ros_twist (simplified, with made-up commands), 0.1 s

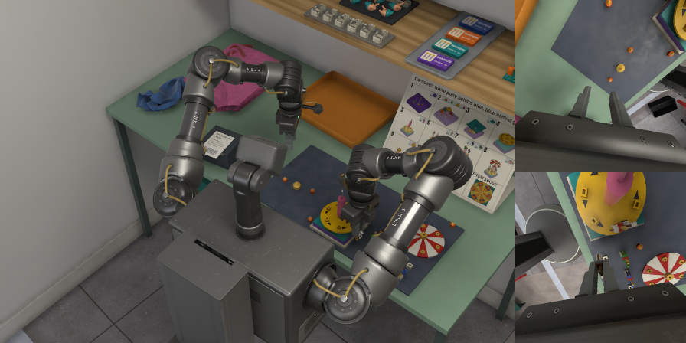R 420 -81 109, 0 0 -100, 99 -17 0, 11. L 571 263 159, 0 0 -100, -92 -39 0, 34. Base. Camera -653 -635 1566, 53 46 -71, 61 -79 -5

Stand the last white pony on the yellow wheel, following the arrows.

right_twist: {linear: {x: -0.024, y: 0.254, z: 0.052}, angular: {x: 0.00, y: 0.00, z: -1.50}}
right_gripper: {position: 0.007}
left_twist: {linear: {x: 0.000, y: 0.000, z: 0.000}, angular: {x: 0.00, y: 0.00, z: 0.00}}
left_gripper: {position: 0.034}
cmd_vel: {linear: {x: 0.000, y: 0.000}, angular: {z: 0.00}}
